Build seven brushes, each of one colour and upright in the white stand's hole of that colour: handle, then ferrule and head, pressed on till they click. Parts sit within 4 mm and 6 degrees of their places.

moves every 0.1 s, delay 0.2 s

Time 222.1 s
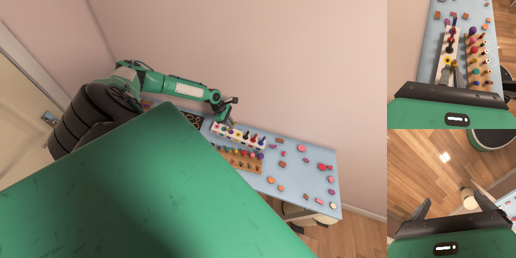C557 R656657178499600500438500579110e616539121 L553690376558577472459498409012e443604370 E552557

hold
L500500499
hold
hold
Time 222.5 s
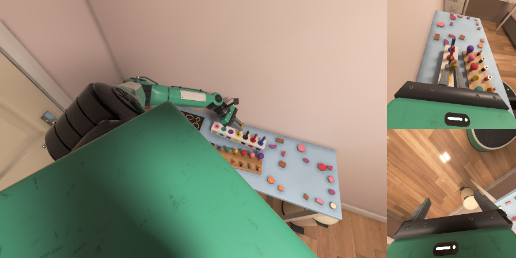C557 R656657178499600500438500579110e616539121 L565690373573558465458499409012e447615364 E552557

hold
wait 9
L498500500500500499500
L499502500
L499505501500500499500
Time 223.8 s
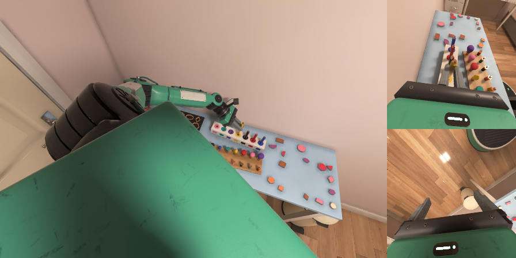C557 R656657178499600500438500579110e616539122 L565690373573558465458499409012e447615364 E552557

L500508501
L500514500
L500518500
L499519500
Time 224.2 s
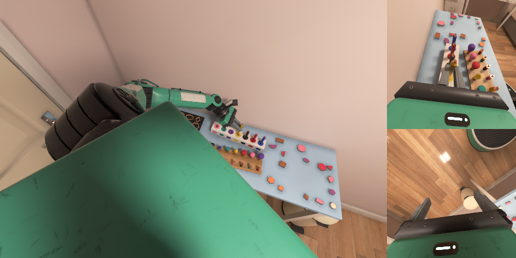C557 R656657178499600500438500579110e616539122 L565693373574557465458499409012e447617363 E552557

L499518500
L499513500
L499507500
hold
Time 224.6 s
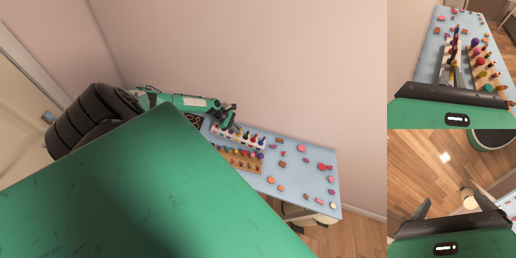C557 R656657178499600500438500579110e616539122 L565700373574557465457499409012e451621359 E552557

L499500499500500500515
L499500499500500500510
hold
L499499500
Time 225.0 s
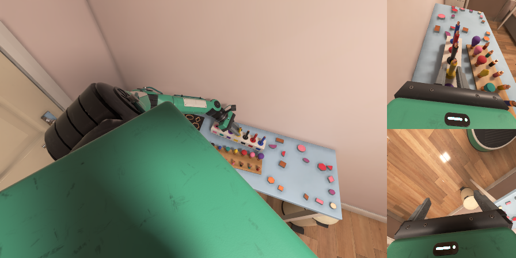C557 R656657178499600500438500579110e616539122 L565702373574557465458499409024e452622359 E552557

L498499500
L494498502e498495504
L488496505501500502500e493491507
L472495512503499507500e483481513
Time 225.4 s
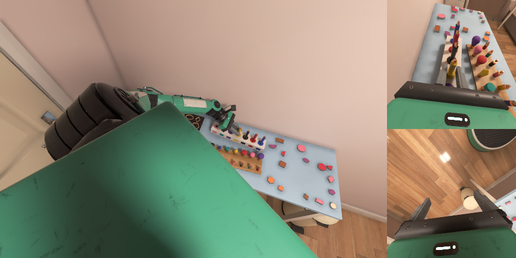C557 R656657178499600500438500579110e616539122 L565702373574557465458499409022e452622359 E552557

L456496519505499513500
L443497525507499517500
L437498527508499519500
L433499527508499520500
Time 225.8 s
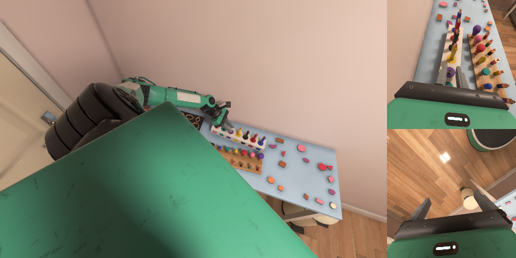C557 R656657178499600500438500579110e616539122 L552701379566568469459499409022e445614364 E552557

L433500527508500520500
L433500527508500520500
L434500527508499520500
L433501527508499520500
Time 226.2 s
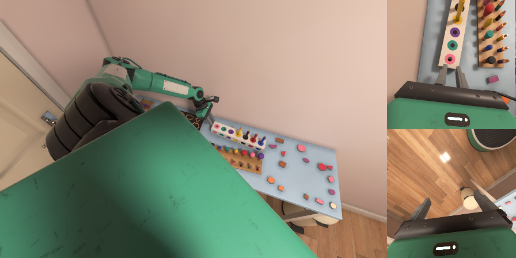C557 R656657178499600500438500579110e616539122 L524701391544587479460498408022e433598370 E552557

L433501527508499520500e488477504
L432500527508499520500
L433500527508499520500
L432501527508499520500
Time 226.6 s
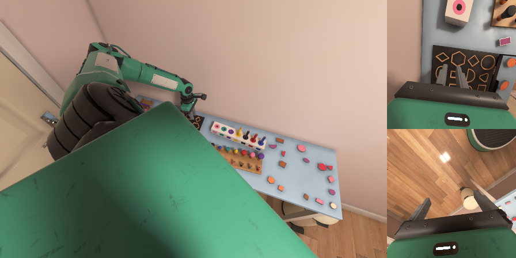C557 R656657178499600500438500579110e616539121 L497701402518598490462498408022e426587372 E552557

L433501527508499519500
L432501527508499520500
L432502526508499520500
L433502526509499520500
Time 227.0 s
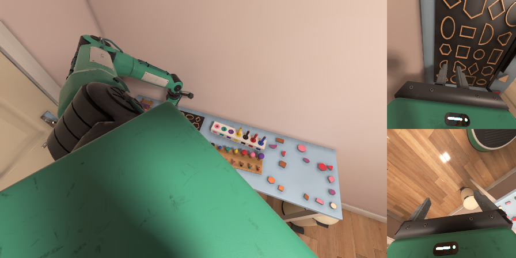C557 R656657178499600500438500579110e616539121 L469702414490599502464498407022e422582372 E552557

L434502526509500520500
L436504525508500520500e508509501
L442506523508499518500
L458507518506499514500
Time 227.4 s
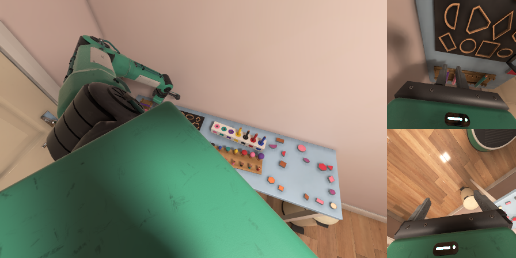C557 R656657178499600500438500579110e616539121 L441703425462592513465499406022e421582371 E552557

L474506511504500509500
L489504504502500505500
hold
hold
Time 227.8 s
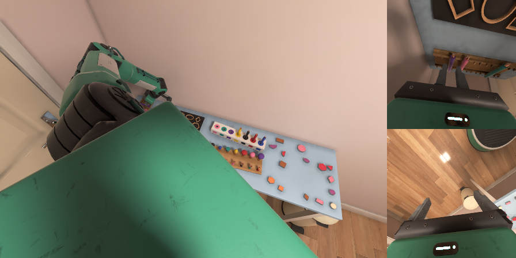C557 R656657178499600500438500579110e617539121 L426706431447583519466500406022e424587371 E552557

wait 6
L500499499
hold
hold
hold
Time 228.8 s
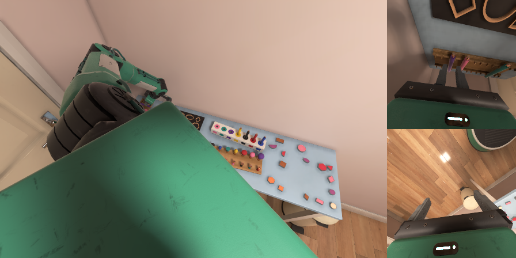C557 R656657178499600500438500579110e617539122 L425706431446582519466500406022e425588371 E552557

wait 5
L498502500
L495506502
L491512503
L489515504
L490514503
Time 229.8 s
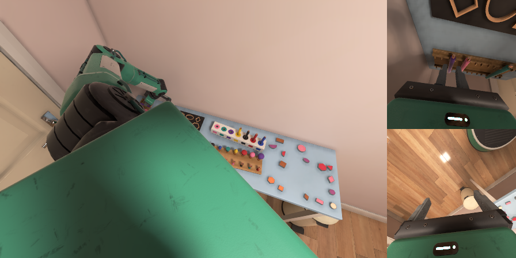C557 R656657178499600500438500579110e617539122 L424708432446582519467500406022e426589371 E552557

L492510502
L496505500
L498501500501501500478
hold
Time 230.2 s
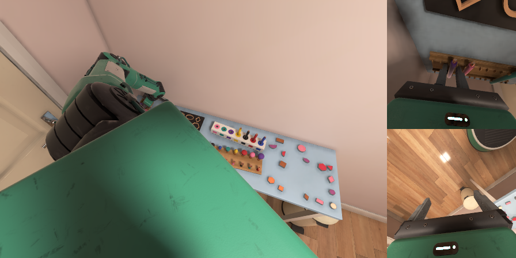C557 R656657178499600500438500579110e617539121 L420714433446582519467500406022e429595370 E552557

hold
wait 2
L499496499
L501491498500500499500
L506484496499500498500
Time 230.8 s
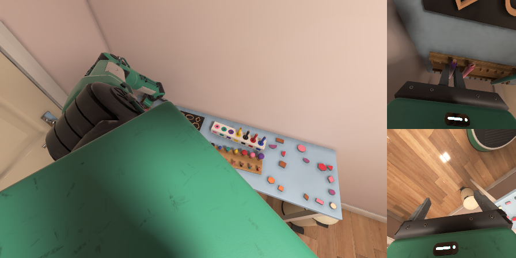C557 R656657178499600500438500579110e617539121 L420714434446582520466500406012e429595369 E552557

L514481493498500497500
L531484487497500494500
L547490480496500490500
L558493475495500487500e498488504
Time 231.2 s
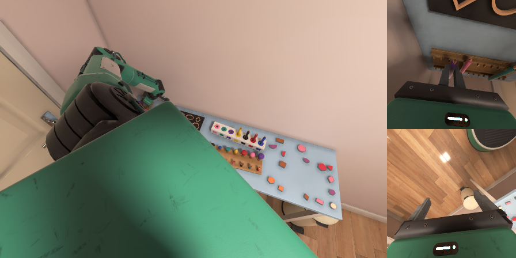C557 R656657178499600500438500579110e617539121 L423709432448583519466500406012e425590370 E552557

L561494473494501486500e501490504
L564493473493501485500
L564492472493500484500
L564491472493500483500
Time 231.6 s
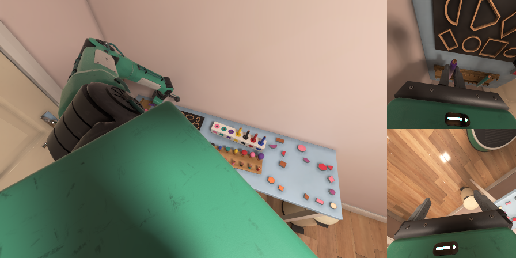C557 R656657178499600499438500579110e617539121 L442705425460591515465500406012e423584372 E552557

L564489472492501482500
L565488473492501482500
L565488473492501481500
L564487473492501481500
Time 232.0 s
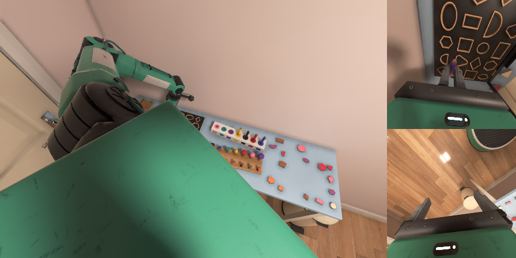C557 R656657178499600500438500579110e617539122 L472702412485599504464498407012e423583372 E552557

L565486472492501480500e509505503
L565485472492501480500
L565485473491501479500
L565485473491501478500
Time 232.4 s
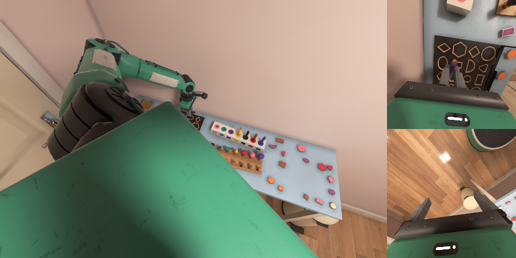C557 R656657178499600500438500579110e616539121 L499696401512599493462498408012e426584373 E552557

L564486472491501478500
L564488472490501477500
L563490473490501476500
L557496475490501475500
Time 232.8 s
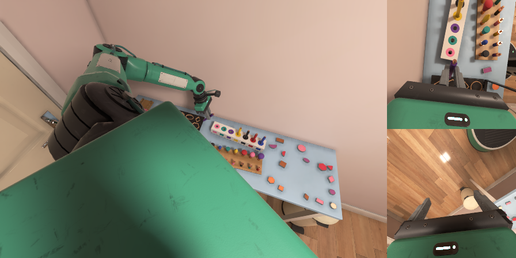C557 R656657178499600500438500579110e616539121 L526690390540590480460498408012e430590373 E552557

L549501479490501476500
L533505486492500481500
L518506491495500487500
L506504496
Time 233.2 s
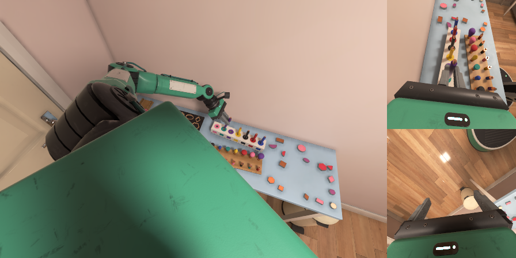C557 R656657178499600500438500579110e616539121 L548688380564571469458498409012e438605368 E552557

L501502498500500498500
hold
hold
hold
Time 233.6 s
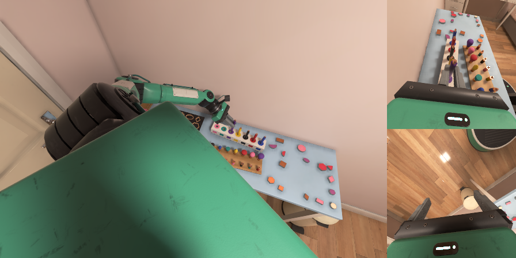C557 R656657178499600500438500579110e616539121 L555690377574558465458500409012e440612364 E552557

hold
L499499500
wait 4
L499500500
L499501501
L499505501
L499508501
L499513500e509507497
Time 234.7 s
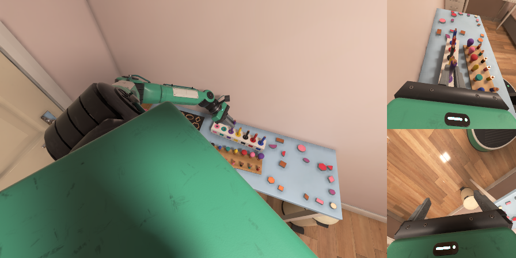C557 R656657178499600500438500579110e616539121 L555690378574558465458500409012e440613364 E552557

L499517500e511509496
L500519500e511511494
L500518500e511512493
L499513500e508509495
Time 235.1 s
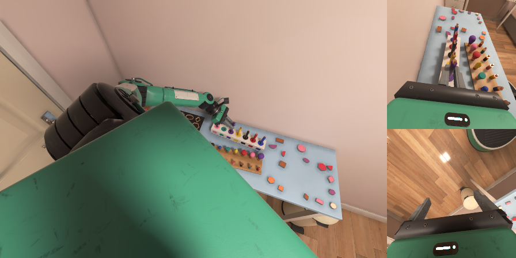C557 R656657178499600500438500579110e616539122 L555696378574558465457499410012e443616362 E552557

L499508500e506505497
Le503502499
L499500500500500500515
L499500500500500500510
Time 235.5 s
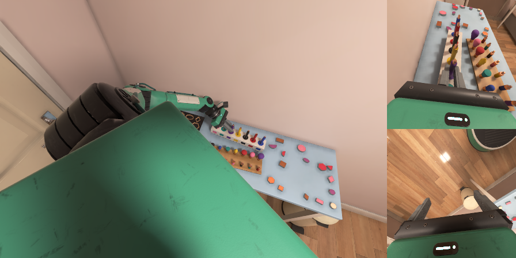C557 R656657178499600500438500579110e616539122 L555702378574558465458499409012e446619360 E552557

hold
hold
hold
L495498501
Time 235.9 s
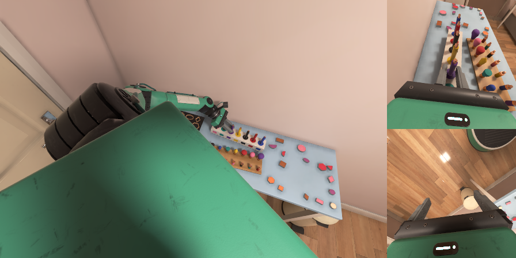C557 R656657178499600500438500579110e616539121 L555702378574558465458499409022e446619360 E552557

L488497504501500501500
L473496510502500504500
L457496516503499508500
L444498519504499511500
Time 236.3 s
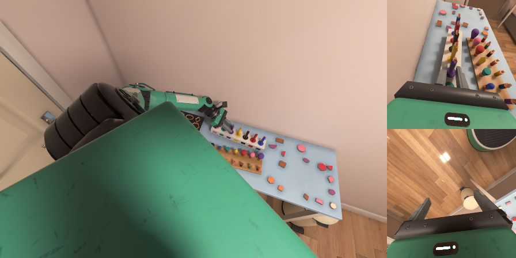C557 R656657178499600500438500579110e616539122 L554702378574558465458499409022e444618360 E552557

L437500520505499513500
L434500520506500513500e471465511
L433500520506500514500
L432500519506499515500
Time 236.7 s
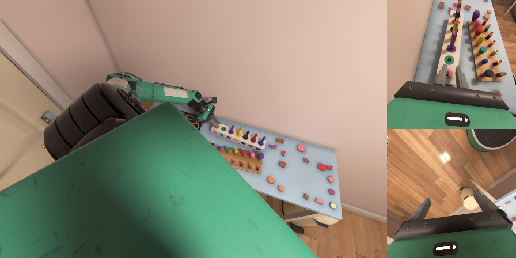C557 R656657178499600500438500579110e616539121 L533701386564570470459499409022e432608364 E552557

L432501517506499515500
L431501515506499516500
L431500515507499516500
L431500513507499516500
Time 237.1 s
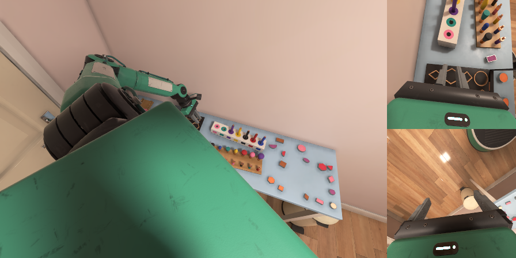C557 R656657178499600500438500579110e616539121 L508701393551583477460498408022e421592367 E552557

L430500511507499517500
L429500509507499518500
L428500507507499519500
L429500504508499519500
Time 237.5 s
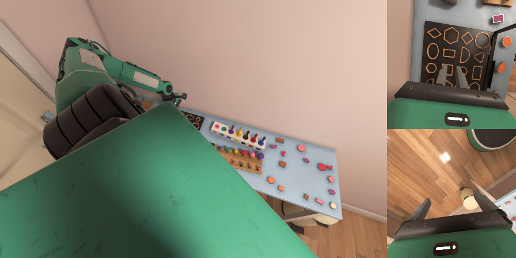C557 R656657178499600500438500579110e617539121 L476702400528595487462498407022e413579367 E552557

L429500501508499520500
L428500498508499521500
L429501495509499521500
L433503491509499522500
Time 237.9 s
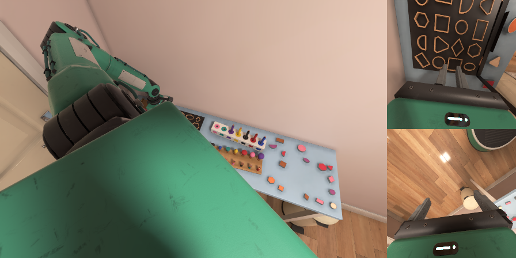C557 R656657178499600500438500579110e617539121 L446702402501600498464498407022e408570366 E552557

L440505489509499522500
L457506491508499517500
L474506494505499511500
L488503497502500506500
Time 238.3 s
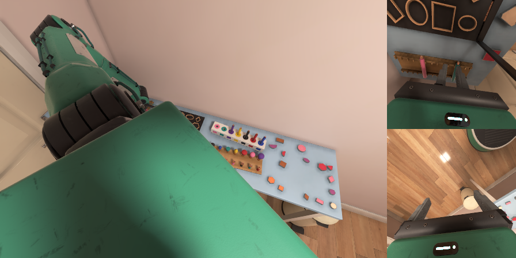C557 R656657178499600500438500579110e617539122 L419703399470595510466499406022e407567366 E552557

L496501498501500503500
hold
hold
hold
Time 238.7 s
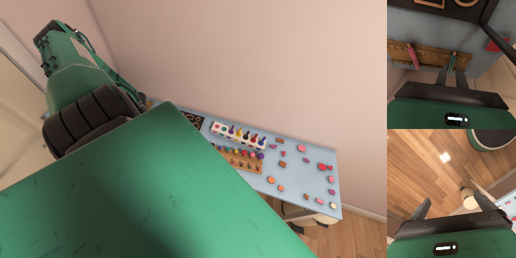C557 R656657178499600500438500579110e617539122 L412705397460591514466500406022e407569365 E552557

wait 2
L498503500
L496507500
L492514501
L491518502
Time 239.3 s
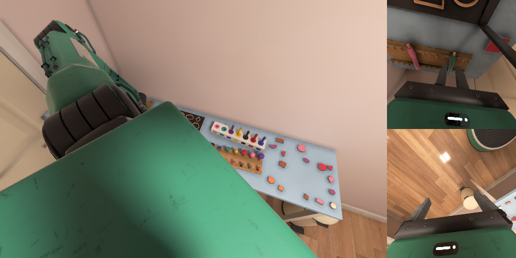C557 R656657178499600500438500579110e617539122 L412705397460591514466500406022e407570365 E552557

L492516502
L494511502
L496506501
L499502499500500500478
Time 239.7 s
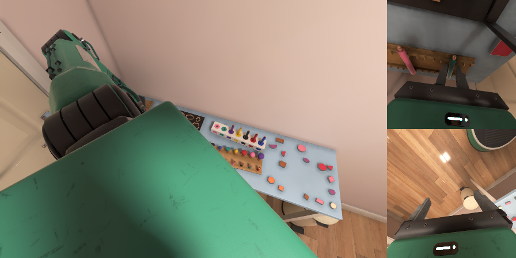C557 R656657178499600500438500579110e617539122 L409712398460591514466500406022e408576365 E552557

hold
hold
hold
L499499500
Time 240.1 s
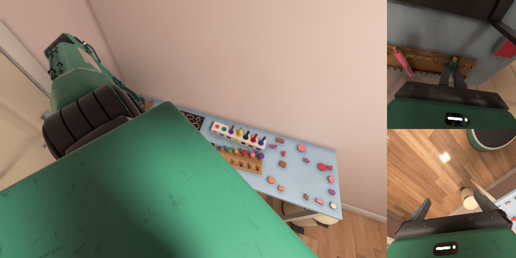C557 R656657178499600500438500579110e617539122 L408714398460591514466500406012e408577364 E552557

L500496501500500499500
L502490501499500497500
L507478504497500492500
L515468506494500486500
L526463508492501481500
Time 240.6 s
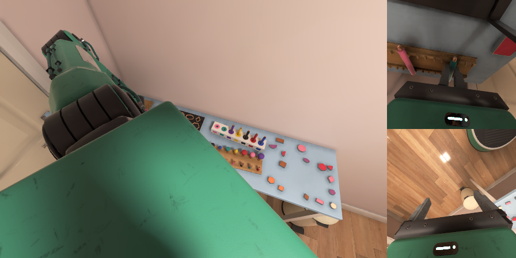C557 R656657178499600500438500579110e617539121 L408712399462591514466500406012e408575365 E552557

L536463506490501478500
L548466504490501476500
L558470502490501475500
L564476497490501476500
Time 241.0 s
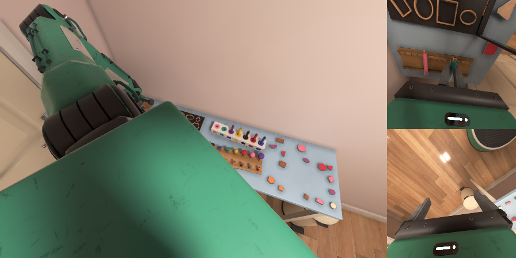C557 R656657178499600500438500579110e617539122 L421697402489599502465498406012e405560365 E552557

L568481494491501477500
L569486491492501478500
L569489490492501479500
L569492489492501481500
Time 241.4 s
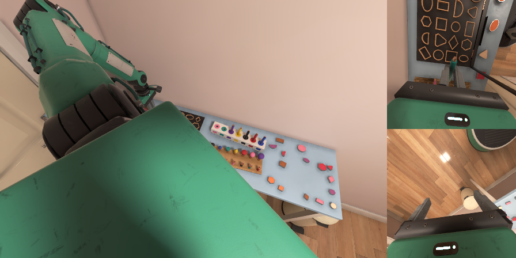C557 R656657178499600500438500579110e617539122 L444688402517598491463498407012e405556365 E552557

L568494489492501483500
L568496488493501483500
L567498487494501484500e514529505
L566500486494501484500
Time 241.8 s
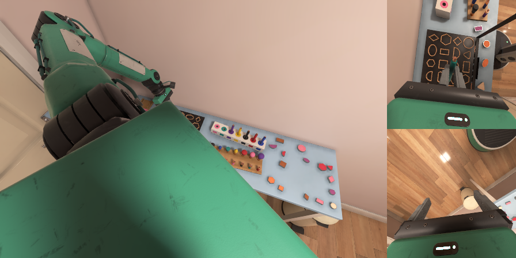C557 R656657178499600500438500579110e617539122 L476685397545587478461497408012e407564366 E552557

L566500486494501485500
L564502485494500486500
L565503485495500486500
L565504486495500486500e526548495
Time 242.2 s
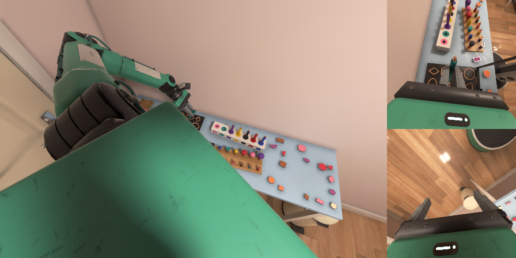C557 R656656178499600500438500579110e616539121 L504685392562572470459498409012e414578368 E552557

L564505485494501486500e528554489
L559506485494501486500e529557484
L554506486495500487500e531551483
L540505490496500490500e526538485
